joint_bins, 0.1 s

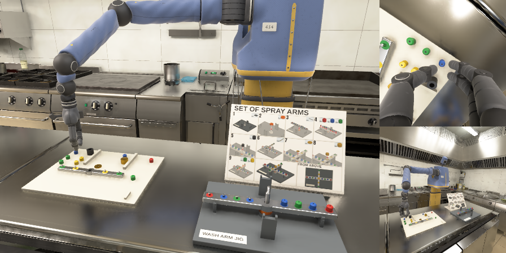R joints 95 80 -126 74 -61 9 -122, 568 -899 58, -1 0 -100, -88 -47 1, 24, tips 0 -24 177, 15 23 178, -15 22 178. Torso joints 899. Base. Camera 1563 -193 565, -92 -17 -36, -18 98 0

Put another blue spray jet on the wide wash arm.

126 126 127 125 130 130 123 40 128 128 128 128 128 128 128 128 128 128 128 128 128
